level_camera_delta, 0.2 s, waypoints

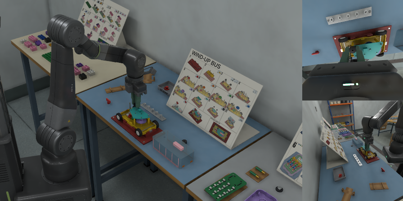R -64 1085 1554, 0 100 0, 56 0 -83, 21. Base. Camera 1980, 0 57 82, 100 0 0

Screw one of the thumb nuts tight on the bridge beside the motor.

R500500500500540501479 B500500500
